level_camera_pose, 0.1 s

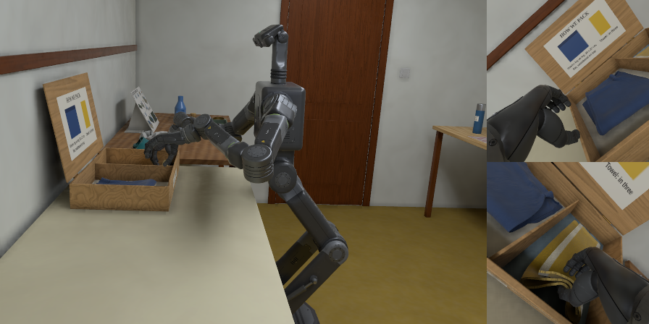R -341 573 2191, 8 100 1, -98 8 -19, 30, tips 15 24 124, 21 69 125, 4 69 125, -13 70 122, -27 72 109. L -291 435 1746, -42 91 4, 90 42 -9, 50, tips 15 -14 125, 21 -79 125, 4 -79 125, -12 -80 121, -27 -82 109. Base. Camera 1447, 1 24 97, 100 -5 0
R415643798508600501402508481030t500500500i500500500m500500500r500500500l500500500 L427609686458591504590542491050t500500500i500500500m500500500r500500500l500500500 B500500500

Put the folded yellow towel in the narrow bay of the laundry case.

R416642798510599502402510483030t500500499i500501500l500501500 Lt500500499
